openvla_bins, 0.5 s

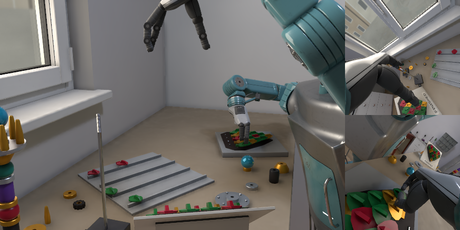R 258 102 1261, 11 97 20, -9 21 -97, 2, tips 18 34 106, 18 58 108, 7 44 64. L 12 -149 747, 1 97 26, 100 -3 6, 96, tips 15 12 123, 21 -106 124, 4 -106 125. Base. Camera 464, -1 -97 -26

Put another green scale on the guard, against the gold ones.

108 134 118 119 126 137 27 128 129 127 128 128 128 128 128 133 128 128 128 128 128 128 255 128 128 128 128 128 128 128 128 128 128 128 128
